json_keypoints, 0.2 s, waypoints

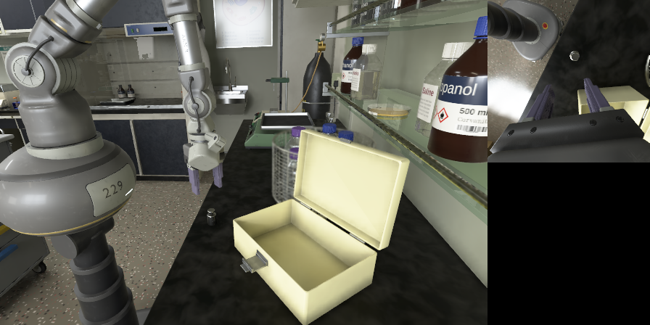R 356 118 153, 0 0 -100, 58 81 -1, 58. Camera 680 -485 489, -31 87 -37, 95 32 -4
{"arm": {"points": [355.9, 118.6, 272.7, 332.8, 86.4, 152.9, 378.2, 149.8, 152.5]}}

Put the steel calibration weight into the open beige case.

{"arm": {"points": [342.0, 148.5, 221.4, 317.3, 118.8, 101.2, 367.1, 178.9, 101.5]}}
